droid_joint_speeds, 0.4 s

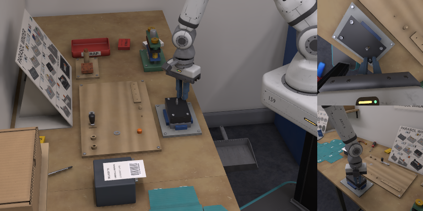R joints 49 36 128 0 17 113, 325 -306 61, 0 0 -100, 30 -96 0, 13. Torso joints 525. Base. Camera 1316 889 1020, -50 -67 -54, -80 60 0

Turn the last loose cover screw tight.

[-0.01, 0.01, -0.01, -0.07, 0.01, -1.98, 0.88, 0.000, 0.000, 0.000, 0.000]
